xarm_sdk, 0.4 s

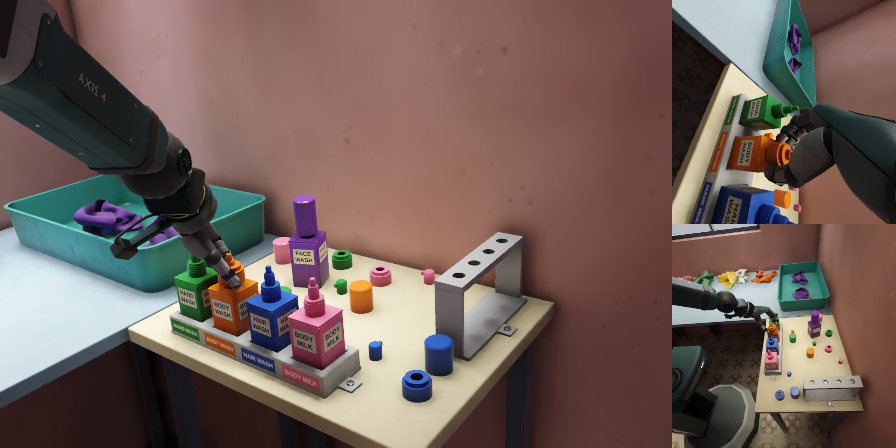R 507 232 914, 37 -23 -90, 52 85 0, 38, tips 15 20 124, 24 74 125, 7 73 125. Base. Camera 7 -395 1269, 71 61 -35, 63 -78 -7
arm.set_servo_cartesian([506.5, 231.6, 913.5, -179.8, 25.8, 148.7])
arm.set_gripper_position(339)
arm.move_thumb(15.1, 20.1, 124.2)
arm.move_index(24.2, 73.7, 125.5)
arm.move_middle(6.5, 73.1, 124.7)
base.move(0.0, 0.0, 0.0)

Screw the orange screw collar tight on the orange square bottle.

arm.set_servo_cartesian([506.4, 231.9, 913.5, -180.0, 24.9, 147.8])
arm.set_gripper_position(252)
arm.move_thumb(15.1, 25.1, 124.2)
arm.move_index(24.2, 68.7, 125.5)
arm.move_middle(6.5, 69.1, 125.7)
base.move(0.1, 0.0, 0.0)
